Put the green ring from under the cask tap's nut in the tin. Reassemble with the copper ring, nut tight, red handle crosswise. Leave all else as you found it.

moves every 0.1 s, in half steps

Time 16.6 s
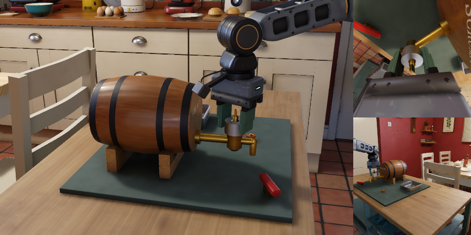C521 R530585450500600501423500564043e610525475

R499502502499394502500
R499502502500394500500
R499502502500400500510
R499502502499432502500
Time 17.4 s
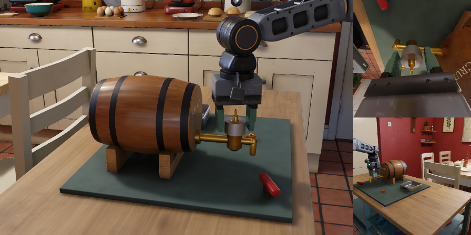C521 R530585450500600500400500503053e610524475

R500500500498610499500
R498500499498612499500
R500500500501612498500
R500500500501612498500
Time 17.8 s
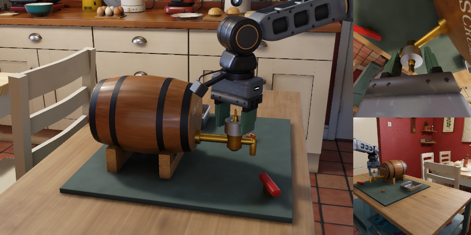C521 R530585450500600500434500575053e610525475

R500500500500612500500
R500500500500612500500
R500500500498610499500
R500500500498610499500
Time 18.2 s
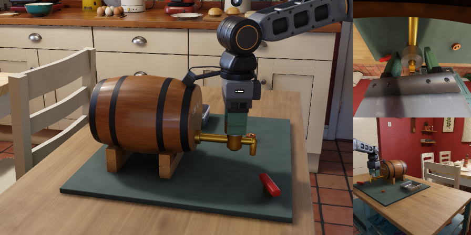C521 R530585450500600500511500599053e610525475

R502498501500612500500
R500500500501612498500
R500500500499612497500
R500500500498612499500
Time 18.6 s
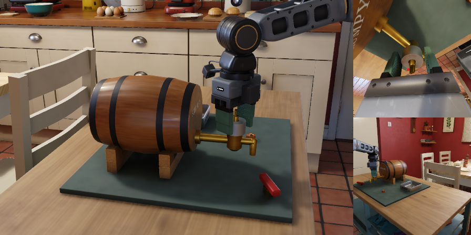C521 R530585450501600500581499559053e610525475

R500500500500612500500
R500500500500610500500
R500500500500612500500
R502500501500612500500
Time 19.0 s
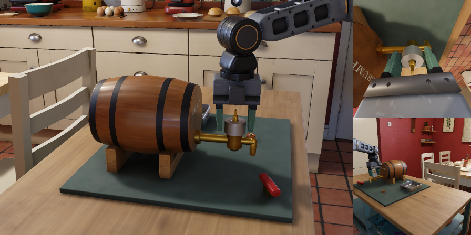C521 R530585450500600500598500479053e610524475

R500500500501604498480
R500500500501570498500
R500500500500522500500
R500500500499462502500
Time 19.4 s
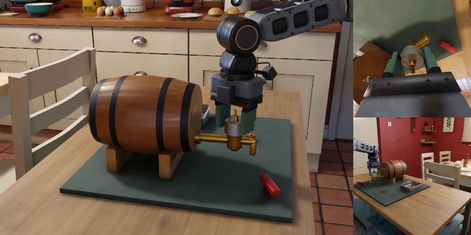C521 R530585450500600500576500435046e610525475

R500498500499414502500
R499498502500392500500
R499498502500388500500
R499498502499388502500
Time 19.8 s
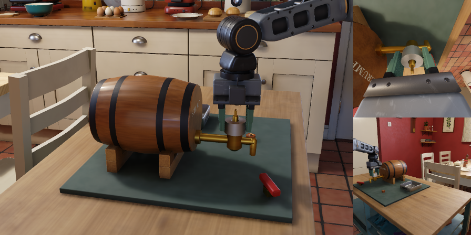C521 R530585450500600500600500501044e610525475

R500498500499388502500
R500498500499390502500
R500498500499388502500
R500498500499388502500
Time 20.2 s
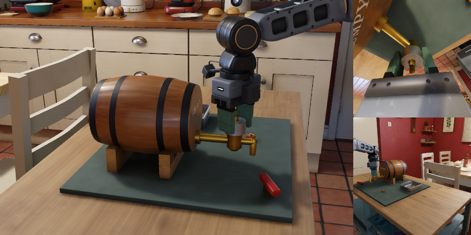C521 R530585450501600500567499574044e610525475

R500498500499388502500
R500498500499388502500
R500498500499390502500
R499498502499388502500
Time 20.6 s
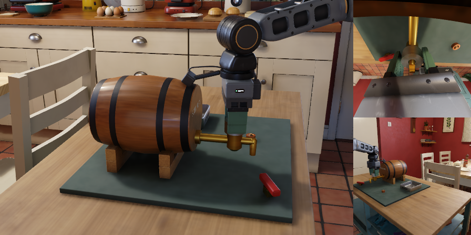C521 R530585450500600501490499600044e610525475

R499498502499388502500
R499498502499388502500
R499498502500388500500
R499498502500388500500
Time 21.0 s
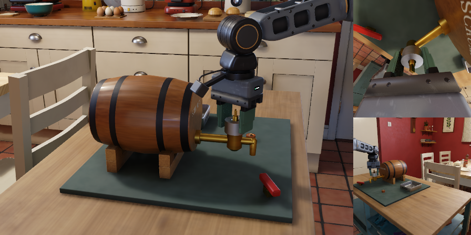C521 R530585450500600500420500560044e610524475

R499498502499388502500
R499498502501390503500
R499498502501396503510
R499498502501430503509
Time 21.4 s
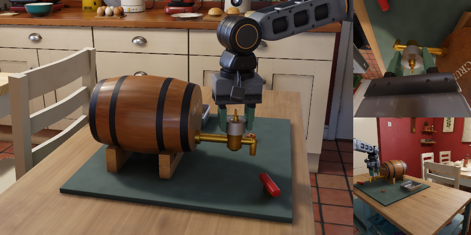C521 R530585450500600500401500483044e610524475

R499498502499468502500
hold
hold
hold
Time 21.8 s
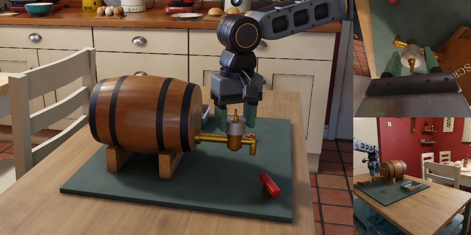C521 R530585450500600500405500470053e611524475

hold
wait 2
R501500498501546498500
R500500500501592498500
R500500500500610500500
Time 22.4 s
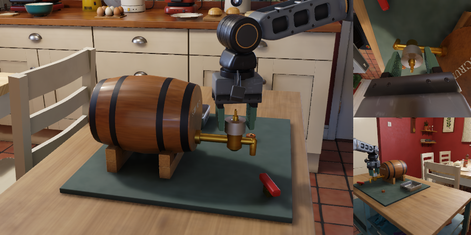C521 R530585450500600500400500492053e610524475

R500500500500612500500
R500500500500612500500
R500500500499612497500
R500500500498612499500
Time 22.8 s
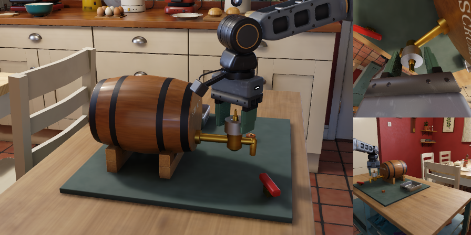C521 R530585450500600500434500576053e611524475

R500500500500610500500
R500500500501610498500
R500500500499612497500
R500500500500612500500
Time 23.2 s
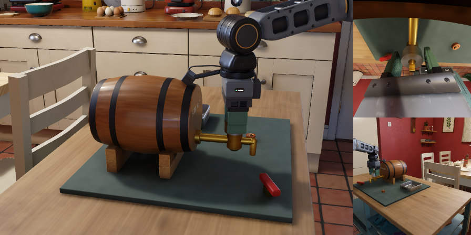C521 R530585450500600500511500599053e610525475

R500500500500612500500
R500500500500612500500
R499500502498612499500
R502500501498610499500
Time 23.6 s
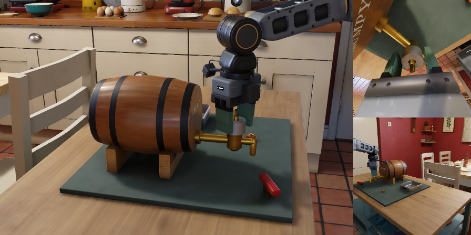C521 R530585450500600500581500558053e610524475

R500500500501610498500
R500500500501612498500
R500500500500612500500
R500498500500612500500
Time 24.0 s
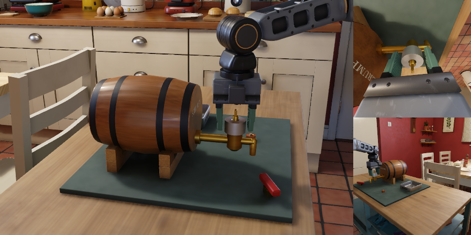C521 R530585450500600500598500480053e610525475

R500500500500604500480
R500500500500570500500
R500500500500524500500
R500500500500462500500
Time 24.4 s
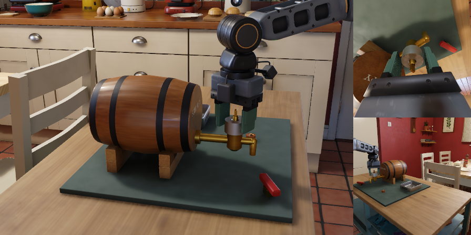C521 R530585450500600500576500435050e610525475

R500500500500414500500
R499498502500392500500
R499498502499388502500
R499498502499388502500
